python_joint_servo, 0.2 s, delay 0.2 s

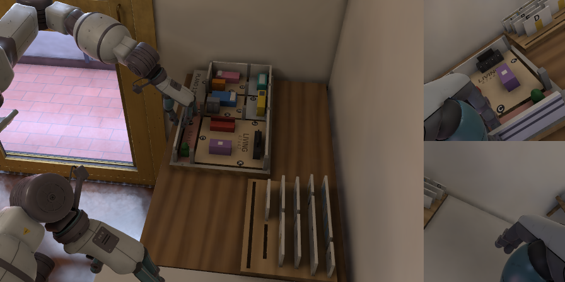R joints 124 43 -76 127 62 -98 81, 651 -74 250, 0 -1 -100, 100 -5 0, 119, tips 21 -14 152, 30 130 154, 6 130 155. L joints 127 112 -104 127 62 -54 37, 486 588 63, -3 0 -100, -97 -23 3, 2, tips 21 -46 153, 30 -69 155, 5 -70 154. Torso joints 356. Base. Camera 947 -425 1042, -23 68 -70, 95 33 0
right.servo_j([2.157, 0.756, -1.324, 2.215, 1.082, -1.708, 1.414])
right.gripper.move(0.119)
right.move_thumb(0.021, -0.014, 0.152)
right.move_index(0.030, 0.130, 0.154)
right.move_middle(0.006, 0.130, 0.155)
left.servo_j([2.218, 1.946, -1.811, 2.217, 1.081, -0.938, 0.654])
left.gripper.move(0.002)
left.move_thumb(0.021, -0.046, 0.153)
left.move_index(0.030, -0.069, 0.155)
left.move_middle(0.005, -0.070, 0.154)
torso.move(0.356)
base.move(0.000, 0.000, 0.000)

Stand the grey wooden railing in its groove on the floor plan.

right.servo_j([2.157, 0.757, -1.324, 2.216, 1.083, -1.708, 1.414])
left.servo_j([2.214, 1.932, -1.805, 2.198, 1.100, -0.927, 0.628])
left.gripper.move(0.000)
left.move_thumb(0.024, -0.070, 0.144)
left.move_index(0.029, -0.054, 0.149)
left.move_middle(0.006, -0.063, 0.151)
